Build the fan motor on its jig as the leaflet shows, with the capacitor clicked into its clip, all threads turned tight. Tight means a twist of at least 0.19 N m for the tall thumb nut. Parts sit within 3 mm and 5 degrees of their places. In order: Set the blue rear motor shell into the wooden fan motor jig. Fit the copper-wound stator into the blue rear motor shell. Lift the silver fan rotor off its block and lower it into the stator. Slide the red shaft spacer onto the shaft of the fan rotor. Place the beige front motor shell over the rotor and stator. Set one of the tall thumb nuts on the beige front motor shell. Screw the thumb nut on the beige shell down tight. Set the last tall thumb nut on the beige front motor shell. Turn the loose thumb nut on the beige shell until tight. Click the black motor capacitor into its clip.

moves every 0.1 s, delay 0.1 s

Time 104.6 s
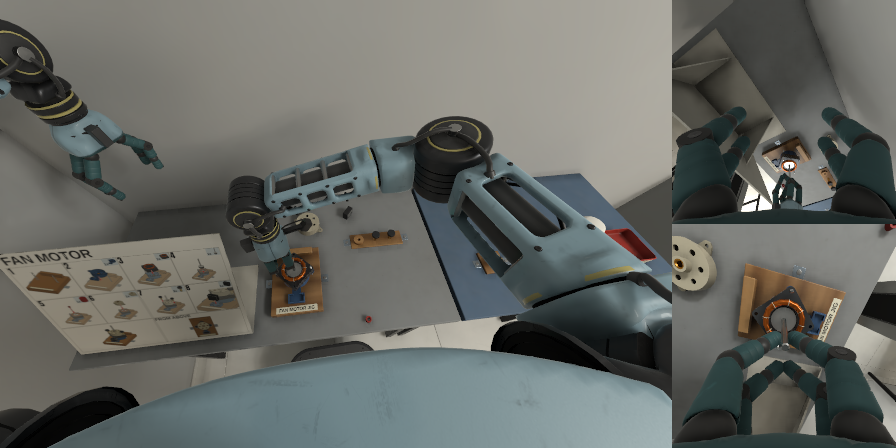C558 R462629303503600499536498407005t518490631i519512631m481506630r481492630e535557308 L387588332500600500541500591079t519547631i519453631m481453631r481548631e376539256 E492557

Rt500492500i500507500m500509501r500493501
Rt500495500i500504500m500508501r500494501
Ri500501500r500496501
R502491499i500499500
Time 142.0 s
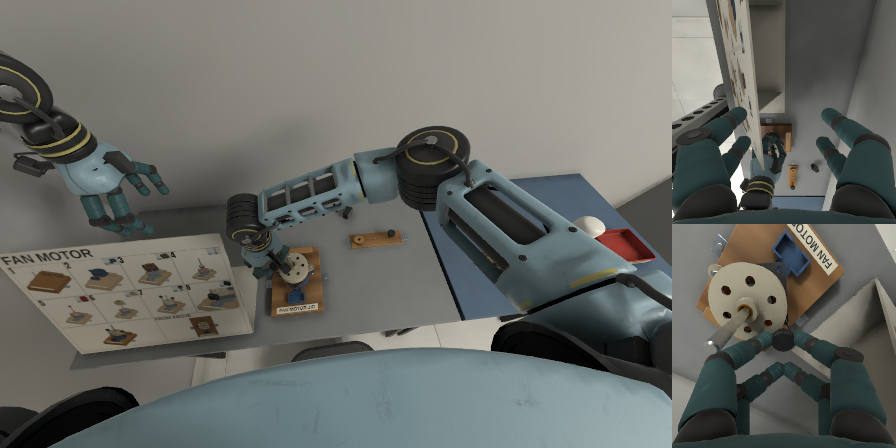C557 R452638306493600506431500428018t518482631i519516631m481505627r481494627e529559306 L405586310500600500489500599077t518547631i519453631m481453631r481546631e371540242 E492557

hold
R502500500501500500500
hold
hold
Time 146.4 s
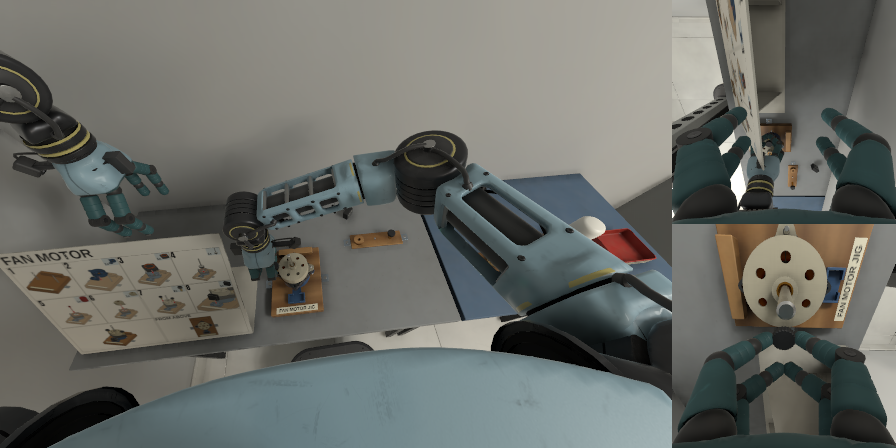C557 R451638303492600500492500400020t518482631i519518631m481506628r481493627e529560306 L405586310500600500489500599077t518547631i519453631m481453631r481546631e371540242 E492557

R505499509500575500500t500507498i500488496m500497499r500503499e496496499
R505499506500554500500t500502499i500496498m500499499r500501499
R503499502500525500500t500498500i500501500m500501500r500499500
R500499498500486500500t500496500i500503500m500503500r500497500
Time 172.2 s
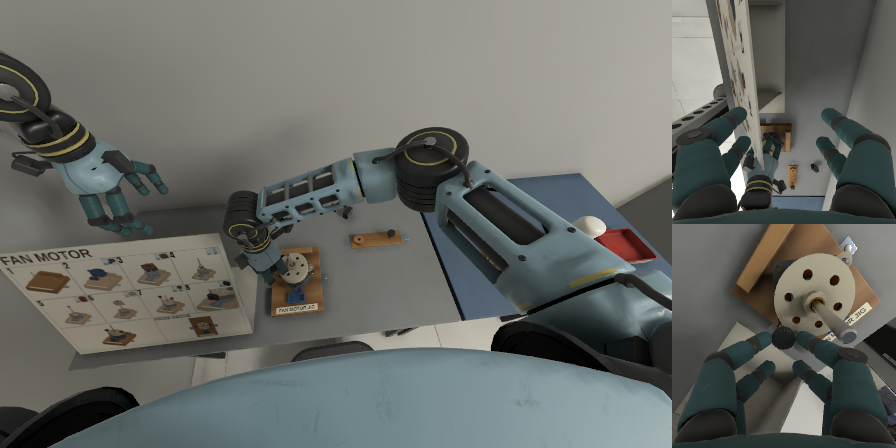C558 R453637299495600493581500441022t518481631i519519631m481517631r481483631e528559306 L405586310500600500489500599077t518547631i519453631m481453631r481546631e371540242 E492557

R496499503500545500500t500505498i500492497m500493497r500507497
R496499506500567500500t500509496i500486495m500488495r500512495
R497499509500576501500
R499499510500578501500t500510497i500486495m500491497r500509497
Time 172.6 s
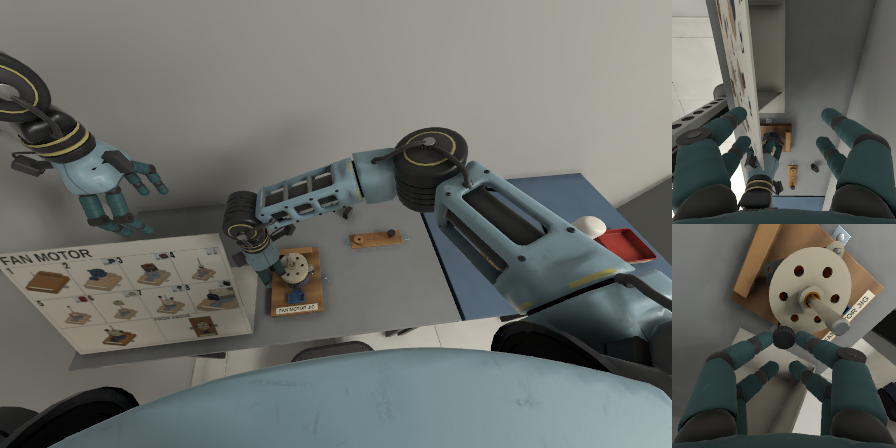C558 R451637301493600496545500411020t518482631i519518630m481509628r481490628e528559306 L405586310500600500489500599077t518547631i519453631m481453631r481546631e371540242 E492557

R501499511500578500500m500496498r500504499
R503499510500579500500i500486495e497494499
R505499510500575500500t500507498i500489497m500498499
R505499507501554500500t500502499i500496499m500499500r500501499
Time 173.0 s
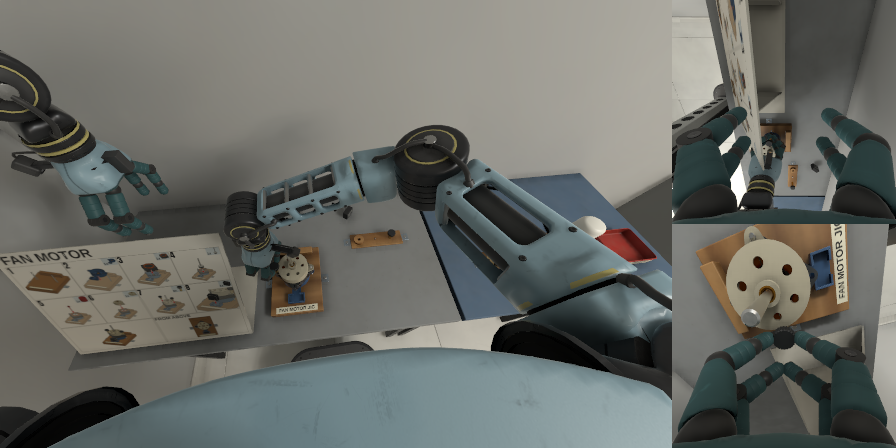C558 R451638305492600503460500408019t518483631i519518631m481506627r481493627e528558306 L405586310500600500489500599077t518547631i519453631m481453631r481546631e371540242 E492557

R503499503501525500500t500499500i500501500m500501500r500499500
R500499498500486500500t500496500i500503500m500503500r500497500
R498499494500454500500m500503500r500497500
R497500490500434500500
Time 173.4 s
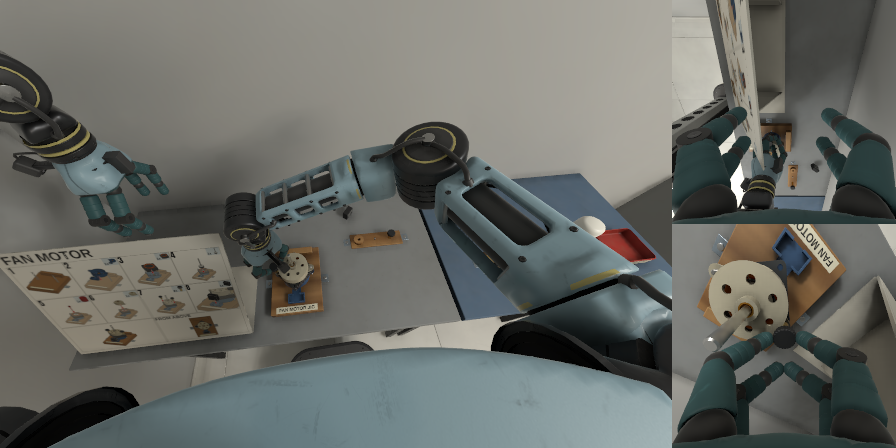C557 R452638306493600505440500420024t518480631i519521631m481508627r481492627e528558306 L405586310500600500489500599077t518547631i519453631m481453631r481546631e371540242 E492557

R498500488500426500500t500501500
R501500487500423500500t500501500r500499500
R503499488500422500500i500499500m500507502r500493502
R506499489500422500500t500499500m500509503r500492503
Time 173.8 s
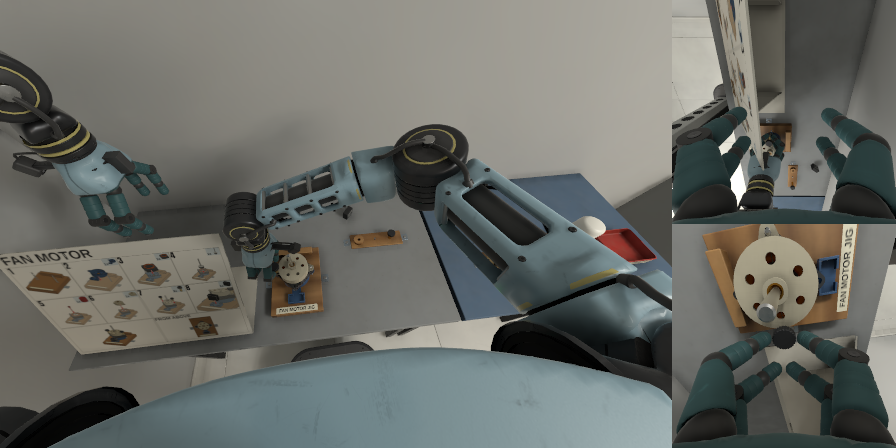C558 R451638302492600498518500402026t518480631i519521631m481510628r481490627e528559306 L405586310500600500489500599077t518547631i519453631m481453631r481546631e371540242 E492557

R507499490500426500500t500504500i500495500m500506503r500495503
R506499493500446500500
R504499496500473500500t500502499i500496499m500498500r500501500
R500500500500512501500t500505498i500492497m500492497r500507498
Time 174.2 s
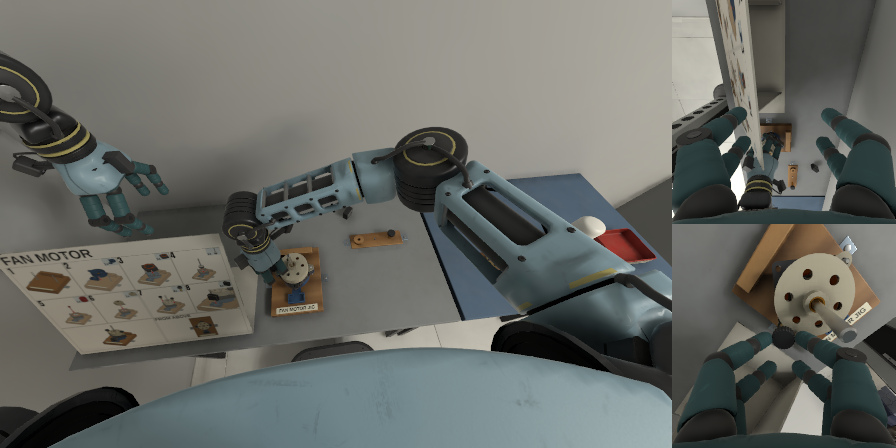C558 R452638299495600493581500441022t518481631i519519631m481517631r481484630e528559306 L405586310500600500489500599077t518547631i519453631m481453631r481546631e371540242 E492557

R497500503500545501500t500508497i500486494m500487495r500512495
R496499507500567501500i500487495
R496499509500576500500t500509497i500487495m500491497r500509497
R498499510500578500500
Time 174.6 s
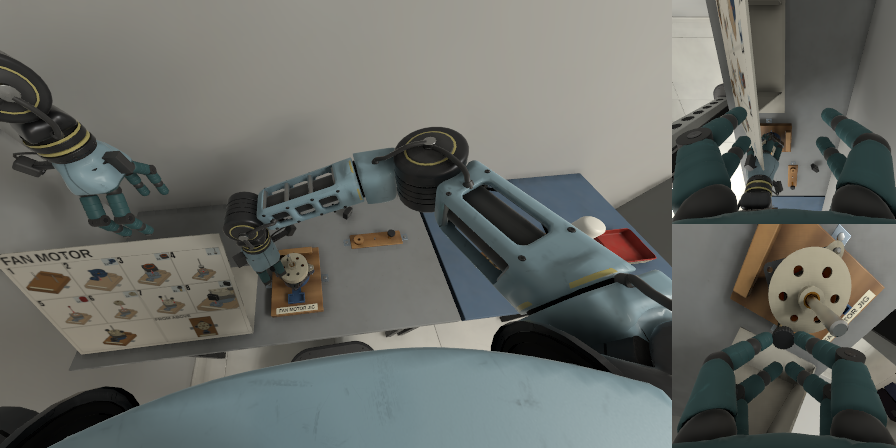C558 R451638301492600496545500411020t518482630i519517630m481506627r481493627e528559306 L405586310500600500489500599077t518547631i519453631m481453631r481546631e371540242 E492557

R501499511500578500500m500496499r500504499
R504499511500579500500
R505499510500575500500
R505499507500554500500
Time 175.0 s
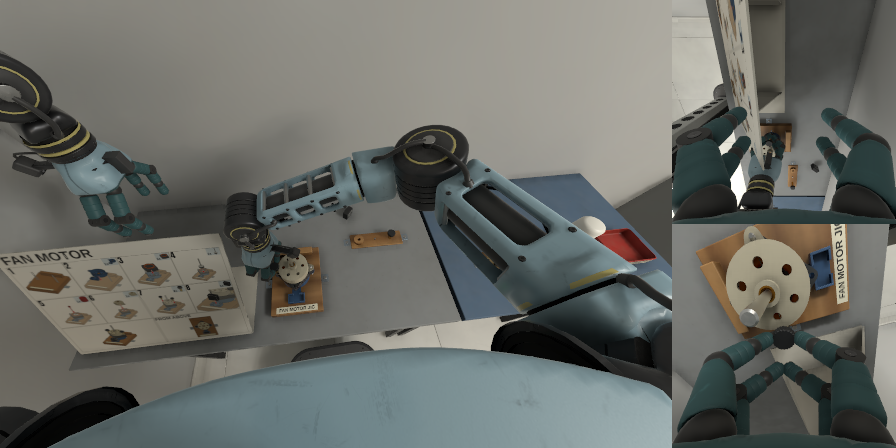C557 R451638304492600502470500405019t518482630i519518630m481506627r481493627e528559306 L405586310500600500489500599077t518547631i519453631m481453631r481546631e371540242 E492557

R504499504501530500500
hold
hold
R501499500
